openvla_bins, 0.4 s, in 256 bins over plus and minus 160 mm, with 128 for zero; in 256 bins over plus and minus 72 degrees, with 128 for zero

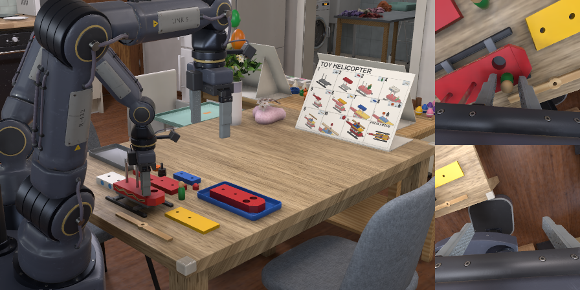R -16 -43 1173, 0 95 32, 50 28 -82, 110. L -200 121 1596, 0 95 32, 26 31 -92, 34. Base. Camera 693, 0 -95 -32

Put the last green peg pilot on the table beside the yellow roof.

128 128 128 128 128 128 255 128 128 128 128 128 128 23 128 128 128
